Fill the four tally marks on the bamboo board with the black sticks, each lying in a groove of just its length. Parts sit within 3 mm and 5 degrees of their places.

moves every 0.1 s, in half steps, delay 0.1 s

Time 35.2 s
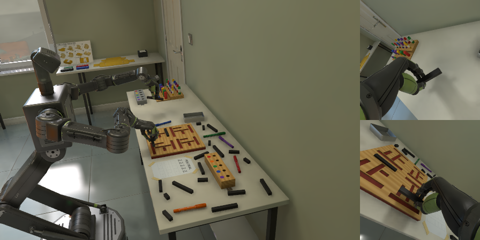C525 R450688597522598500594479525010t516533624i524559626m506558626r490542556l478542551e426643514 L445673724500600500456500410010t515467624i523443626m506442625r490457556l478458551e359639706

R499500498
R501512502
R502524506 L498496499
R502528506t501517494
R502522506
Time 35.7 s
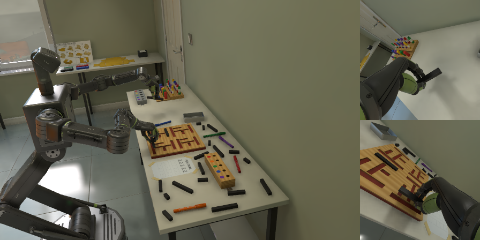C525 R450691598521598500594479525010t516533624i524559626m506558626r490542556l478542551e426645514 L445673723500600500455500410010t515467624i523443626m506442625r490457556l478458551e359639706

R501512502
hold
hold
R499498498
R499500498500498500500
R494510500499496498500
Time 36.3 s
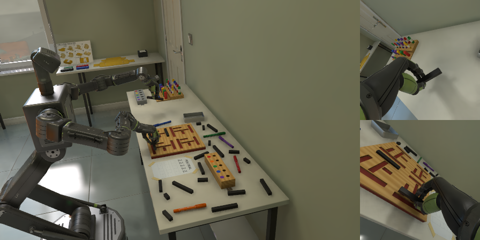C525 R451694599522598500594479526010t516533624i524559626m506558626r490542556l478542551e425647515 L445673723500600500455500410010t515467624i523443626m506442625r490457556l478458551e359639706

R490520501501496496500
R492520500501496496500
R498514499
R499508498
R498506501
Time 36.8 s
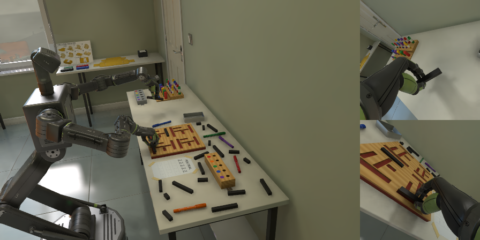C525 R450699599524597501593477528010t516533624i524559626m506558626r490542556l478542551e425650515 L445673724500600500456500410010t515467624i523443626m506442625r490457556l478458551e359639706

R497502503502500501500
R497500503
R498500501505500503500 Li499508497
R498502499507500504500e499498490
R495502497506500509500
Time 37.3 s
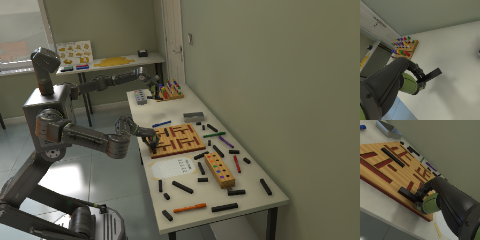C525 R450700600522597503594478527010t515534624i524558626m506558626r490542556l478542551e424651515 L445673723500600500455500410010t515467624i524443626m507442625r490457556l478458551e359639706

R495502497501500512500
R499504498495500520500
R504504499494500524500
R504502499495500520500
R502502499497500513500
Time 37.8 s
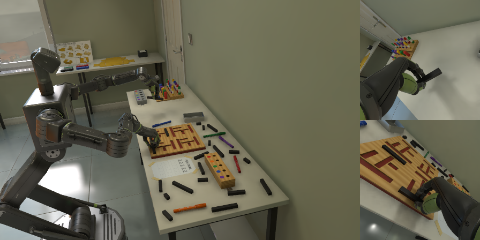C525 R450700600507600502596493527010t516534624i524559626m506558626r490542556l478542551e425649514 L445673724500600500455500410010t515467624i524443625m507442625r490457556l478458551e359639706

hold
R499500498501498502500
hold
R499500498500500500500
Rt501513496i498492497m500494497 L499498496
R499500496t500504499i499497499m500498499 L505502480500502500500
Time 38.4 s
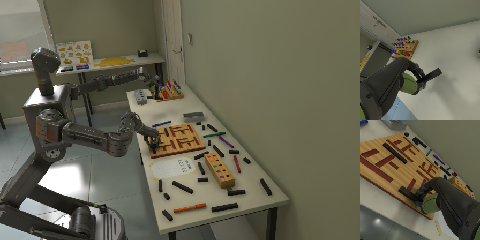C525 R450700600502600501596498528010t516534624i524559626m506558626r490542556l478542551e425648515 L445673723500600500456500410010t515467624i524443625m507442625r490457556l478458551e359639706

R501500496t500499500i500501500m500501500 L512506461502506499500
Rt500497500i500503500m500503500 L522512436504516499500
R499498496t500495500i500505500m500505500 L528516418506524498500
R499488496 L535520406508530498500
R500476494t500494500i500506500m500507500r500500501l500500501 L536520401507532496500e524510483
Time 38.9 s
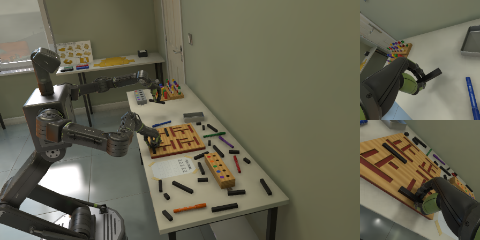C525 R450700600502600501596498528015t516531624i524562626m506561626r490542556l478542551e425648515 L450676711500600502446502416010t515467624i524443625m507442625r490457556l478458551e362642704

R503466479t500497500r500500503l500499503 L535522398507534496500
R504464460500498500500t499498500r500499503l501497504 L535520398507534496500
R509470431500494500500r500498507l500499504e486472431 L535522398505534497500
R514474407500492500500 L535520399505532495500
R517480392500492500500r500500504l500500502 L535520398507532494500
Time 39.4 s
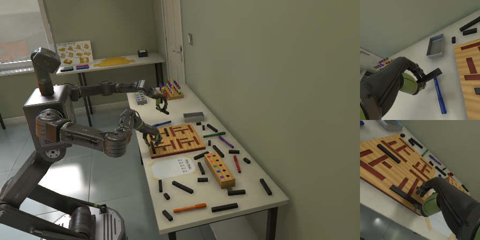C525 R451693591502600501595498530027t515526624i524568626m506568626r490541560l478540554e424643506 L461682685505600508423509437010t515467624i524443625m507442625r490457556l478458551e370646698

R517484392500492500500r500500502l501500502 L535520398507534494500
R517488392500492500500r500500502 L535518399504534493500e534512464
R516492390500492500500l501500502 L534518404504532493500t502483494i498507497e533510462
R516496390500494500500l500500502 L529518416504528493500e528510466
R516498390500494500500 L523520432502524493500e521516470
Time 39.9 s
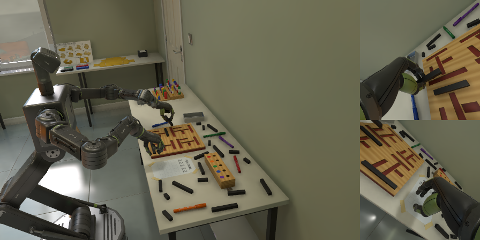C525 R456690562502600501593498537027t515526624i524568626m506568626r490540565l479540557e409638478 L471688657514598511408517464010t515467624i524443625m507442625r490457556l478458551e379650688

R517498392500492500500 L516518452501518496500e516514475
R517496392500492500500l501499501 L510516468499510498500
R517496392500492500500 L503510487
R517498392500492500500
R517498392499492498500
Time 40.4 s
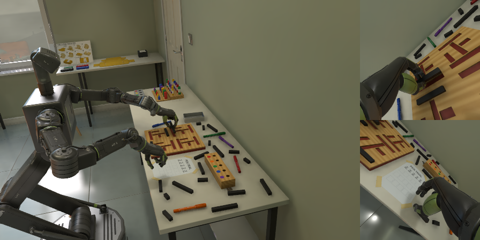C525 R461690531502600501590498543027t515526624i524568626m506568626r490540566l479539560e390634461 L476693645518598510405520478010t515467624i524442625m507442625r490457556l478458551e383653682

R517496392499492498500
R517496392498492501500
R517498392498492501500
R517498392499492498500
R517498392499492498500
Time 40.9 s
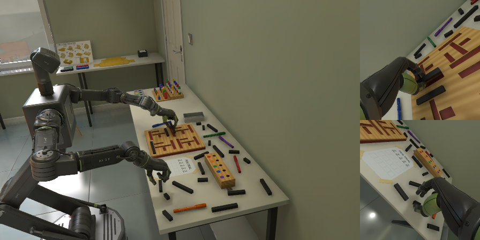C525 R466690501501600501587498550027t515526624i524568626m506568626r490540566l479539560e378631455 L476693645518598510405520478010t515467624i524442625m507442625r490457556l478458551e383653683

R515498393498492501500 L498498501
R515500394498492501500
R514502407499492498500
R512506420499492498500
R507508440
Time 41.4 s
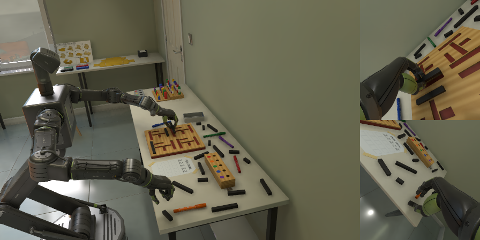C525 R471691473502600502583497556027t515526624i524568626m506568626r490540566l479539560e377631455 L476693645518598510405520478010t515467624i524442625m507442625r490457556l478458551e383653683

R504510462498498501500
R501506481
hold
hold
hold
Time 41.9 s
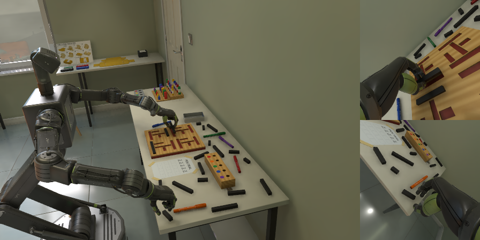C525 R473693463501600502582498558027t515526624i524568626m506568626r490540566l479539560e381633457 L476693645518598510405520478010t515467624i524442625m507442625r490457556l478458551e383653683

hold
hold
R499496502 L499498502
R497496505 L499498504
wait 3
R498498509498500494500t500505500i500494499m500494499
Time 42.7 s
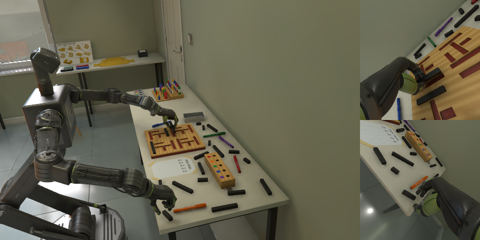C525 R473693463502600501582498558027t515526624i524568626m506568626r490540566l479539560e381633457 L476693645518598510405520478010t515467624i524442625m507442625r490457556l478458551e383653683

R498498515497500488500
R498500517497500488500i500494500
R499502519497500488500t500504500i500496500m500496500
R499506519497500488500i500496500m500496500
R499506519496500486500t500504500i500495500m500496500
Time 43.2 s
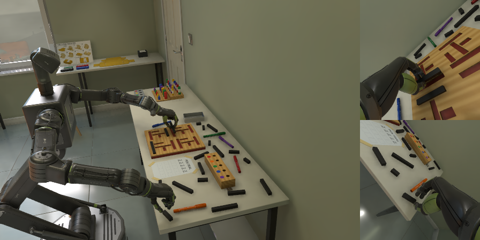C525 R473694467511599499581492558014t515532624i524561625m506561625r490540566l479539560e377632455 L476693645518598510405520478010t515467624i524442625m507442625r490457556l478458551e383653683

R499504519496500486500t500504500i500495500m500496500
R496506518497500488500t500504500i500495500m500496500
R497520511t500504500i500495500m500496500
R497532505t500504500i500495500m500496500
R499532502t500504500m500496500 L498498501
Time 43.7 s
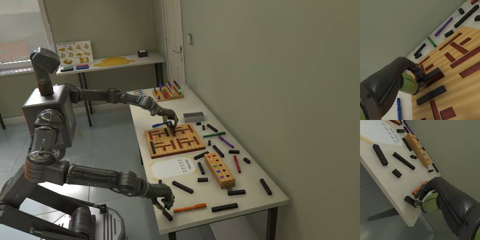C525 R473698471519598497580486558002t515537624i524553626m506555625r490540566l479539560e374631454 L476693645518598510405520478010t515467624i524442625m507442625r490457556l478458551e383653683

R498524501t500504500m500496500
R498512501m500499500
Rt500505498i499497499m500498499l500500499
Rt501511496i498495498m500496498r500500497l500500498
Rt502517493i498492496m499493496l501500497
R496504501498500501500t501508497i499496498m500496498r500500497l501501497
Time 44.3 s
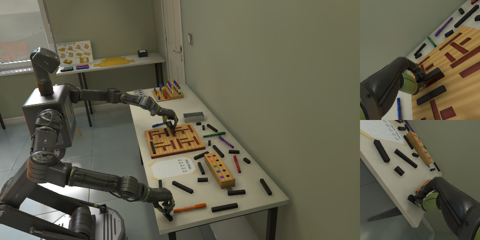C525 R474702471520598497580485558000t515542624i524550625m506551625r490540565l479539559e376632455 L476693645518598510405520478010t515467624i524442625m507442625r490457556l478458551e383653683

R490504509t500502500i500498500m500499500r500500497
R482504517t501504498i499496499m500498499r500500497l500500498
R480504524t501506498i499497499r500501498l500500498
R480504524t501508497r500501498l500501499
R481504524t501509497i499497499m500497499l500501499
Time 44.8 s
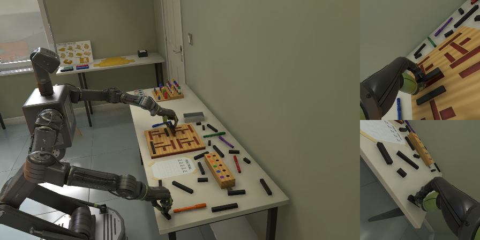C525 R472702474520598497580485558000t515542624i524548625m506550624r490540561l479540555e374631454 L476693645518598510405520478010t515467624i524442625m507442625r490457556l478458551e383653683

R481504524t501510496i498496498m500496498r500501499
R480504524t502511496r500501499l500500499
R481504524t502512496i498495498m500495498r500501498
R488496516l500500499
R491488506t502510496m499496498
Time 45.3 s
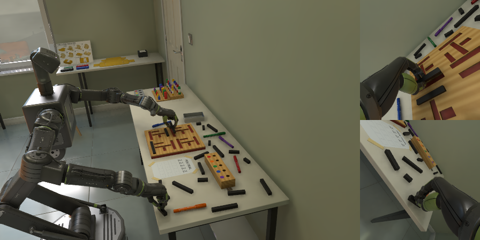C525 R468702479520598496580485558000t515543623i523549625m506550624r490542559l478541553e371630453 L476693645518598510405520478010t515467624i524442625m507442625r490457556l478458551e383653683

R496478501t501504498i500500499m500501499r500500501l501500501
R498472499t500492500i501510501m500511500l501499504
R498472492502500506500t500484501i501515500m500516501r500498507l500499503
R497476482504500514500t500483501i500515500m500514501
R496480478504498515500t500489501i500510500m500509501l500500502
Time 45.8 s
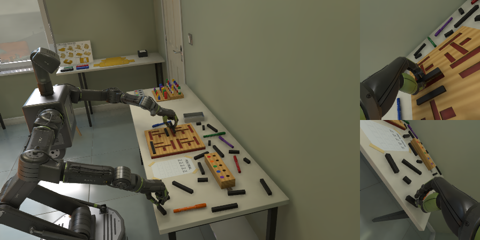C525 R467698479518598497581487558006t515537624i524557626m506559625r490541561l479540556e370629453 L476693645518598510405520478010t515467624i524442625m507442625r490457556l478458551e383653683

R496482476504498515500m500504500r500500502
R496482476504500515500i500502500
R496482478504500515500r500500501l500500502
R497488488
R497494497
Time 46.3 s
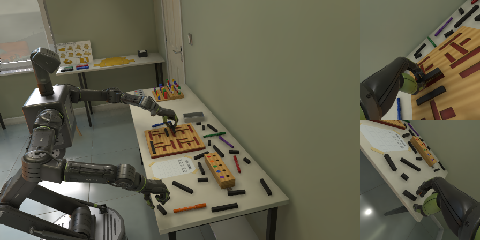C525 R466693472503600501581497558027t515526624i524568625m506568625r490540566l478540558e373630454 L476693645518598510405520478010t515467624i524442625m507442625r490457556l478458551e383653683

R498496501
R498496501500500500500
hold
R499500504
R502510516500502500500 L495504505503500495500t501484495i499507498m499509496
R505522528 L492510510502502493500
R509526533500504500500 L494514508
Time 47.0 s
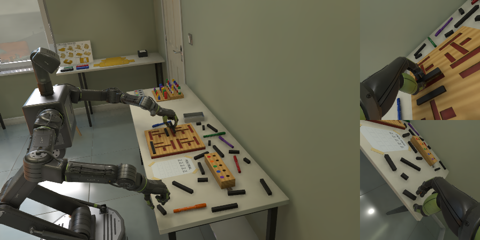C525 R466694473502600501582498558027t515526625i524568625m506568625r490540566l478540559e374630454 L476694646519598511405521478010t515467624i524442625m506442625r490457556l478458551e383654683

R508528531 L497514503
R503532520498502501500 L498512501
R500534506 L498512501
R498530501 L498508501
R498522501 L498504501
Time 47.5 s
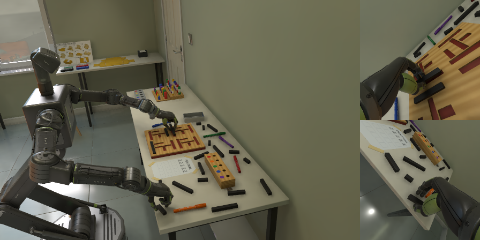C525 R468703479501600501583499556027t515526625i524568625m506568625r490540566l478540559e377633455 L476698647521597511405523479010t515467624i524442626m506442625r490457556l478458551e381656684

R496510501
R496504501
hold
hold
R498498501 L499500496
R498492501t500505500i500495500m500495500 L500500494498500499500
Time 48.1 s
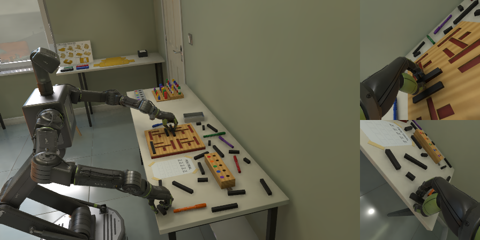C525 R468706479501600501583499556027t515526624i524568625m506568625r490540566l478540559e378634456 L475699647521597511405523479010t515467624i524442626m506442625r490457556l478458551e381656683

R498490501 L499502498493498498500
Rt500505500i500495500m500495500 L496502501490500501500
R497496503t500504500i500495500m500495500 L494502502493500506500
Rt500504500i500495500m500495500 L492502502495500512500
R498498501t500504500i500495500m500495500 L499504502494500518500
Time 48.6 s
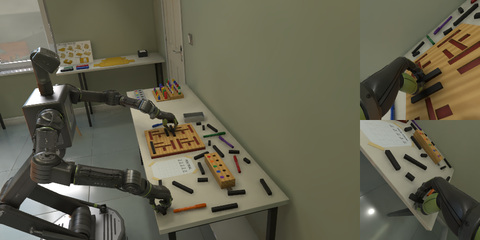C525 R468705479501600501583498556016t515531624i524562625m506562625r490540566l478540559e378633456 L475699646520598506405521477010t515467624i524442626m506442625r490457556l478458551e381657684

Rt500501500i500499500m500499500 L503504503494500524500
Rt501507498i499497499m500497499r500500499 L505504503495500520500
Rt501514495i499494497m500495497r500500497l501500498 L503502503497500513500
Rt502518494i498492497m499493496
Rr500500497l501501497
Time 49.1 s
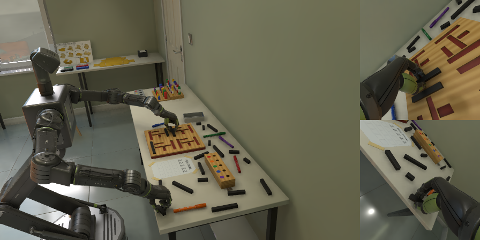C525 R468705479501600501583499556011t515533624i524559625m506559626r490540565l478540559e378633455 L476700646503600502403503476010t515467624i524442626m506442625r490457556l478458551e385654680

Ri498491497m499491496r500500497 L499500502500500500500
Rm500492497r500500497l500500498
Rr500500497l500500498
R499496502 Lt501488496i499506498m499507497
R499488502t501517494r500501497l500501498 L497500503t500496499i500502499m500502499
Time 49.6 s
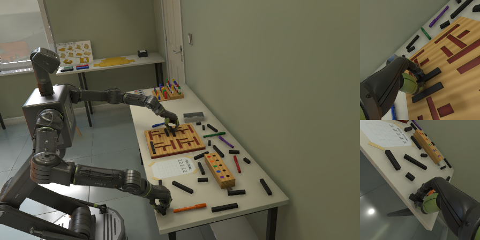C525 R468705479501600501583499556010t515534624i523559625m506559625r490540561l479540555e378633455 L476700646502600501403502477010t515467624i524442626m506442625r490457556l478458551e385654680

R497478505 L497500505t500501500i500499500m500499500
R496466516499496498500 Lt500503500i500497500m500497500
R497456534501492498500r500501498l500501498 L497498503t500505500i500495500m500496500
R494450562501484498500 L497488503
R489450584499476496500 L497474503t500506500i500493500m500494500r500501501l500500501
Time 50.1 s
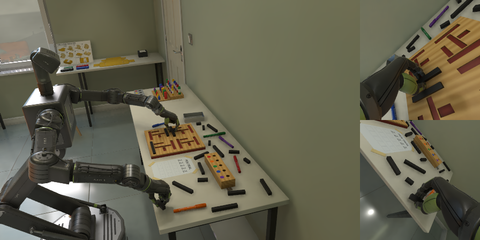C525 R468699482502600501581497558010t515534624i523559625m506559625r490541558l478541553e377632455 L476700646502600501403502477016t515469624i524439626m506439626r490457556l478458551e385654680

R488450596500472494500r499501499l500500499 L493460504500498500500t500503500m500495500r500502504l500502504e502478508
R488454603501470496500 L481452505498494501500r500501504l501503504e500474515
R489464604501470496500 L461454510499490502500r500501507l501501503
R488474609503470495500e535506513 L447462512499490502500l501502503
R486484611503470495500e543504520 L449476512499492502500r500500504l501502503
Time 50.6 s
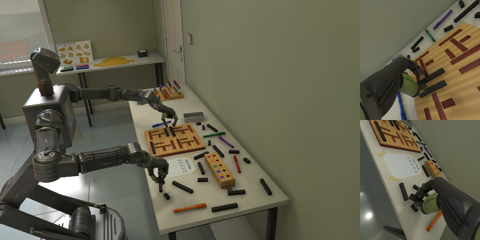C525 R465687508506600502564495577010t515534624i523559625m506559625r490542556l478542551e381633457 L471691647501600501404501472027t515474624i524432626m506433626r490459560l478460555e384649684

R488492611503470495500 L461488510499494502500r500500502l501501503
R488498611503470495500 L479498506r500500502
R488498611503470495500
R486498611503470495500 Ll500500501
R486498611503472495500 Lr500501501
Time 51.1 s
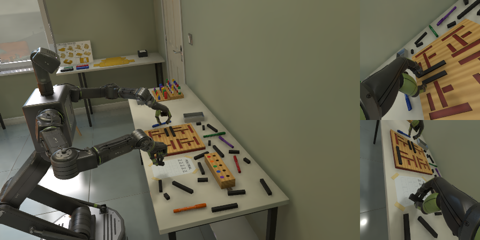C525 R463685538509599507539490591010t515534624i523559625m506559625r490542556l478542551e394636464 L463688649500600500405500468027t515474624i524432626m506433626r490459565l479461558e380648689

R488498611505472495500 Ll500500501
R488498611505470497500e559516559
R488498611505470497500e559514565
R488498609505472495500e556514570
R488504609505472497500e551518573
